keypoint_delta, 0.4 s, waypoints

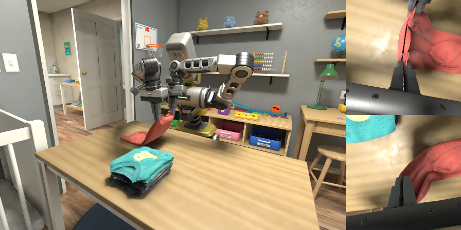R -60 200 702, 14 99 9, -83 6 55, 4. L 0 199 800, -9 96 -26, -84 7 54, 4. Base. Camera 1143, 1 26 97, 100 -2 0

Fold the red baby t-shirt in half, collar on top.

R460505526502501499494501504 L462505525495500504503500500 B500500500
